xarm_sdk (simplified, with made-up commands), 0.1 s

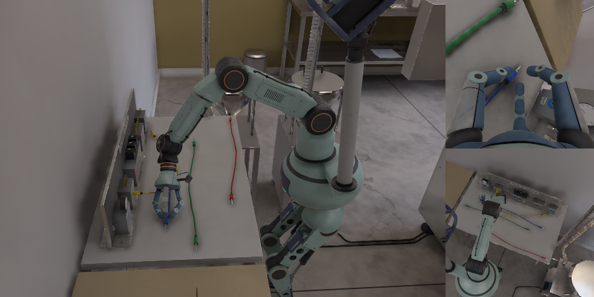R 538 252 888, 4 79 -62, 88 26 39, 29, tips 0 -23 146, 19 11 146, -19 11 146. Base. Camera 437 1266 1856, -7 -82 -57, -100 7 2
arm.set_servo_cartesian([538.1, 252.1, 888.2, 147.6, -43.2, 129.6])
arm.set_gripper_position(173)
arm.move_thumb(0.0, -22.6, 146.3)
arm.move_index(19.4, 10.9, 146.4)
arm.move_middle(-19.4, 11.3, 146.3)
base.move(0.0, 0.0, 0.0)

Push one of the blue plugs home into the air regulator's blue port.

arm.set_servo_cartesian([539.0, 251.8, 877.2, 147.6, -43.2, 130.1])
arm.set_gripper_position(177)
arm.move_thumb(0.0, -22.9, 146.3)
arm.move_index(20.1, 11.2, 146.4)
arm.move_middle(-19.8, 11.7, 146.1)
base.move(-0.1, 0.0, 0.0)
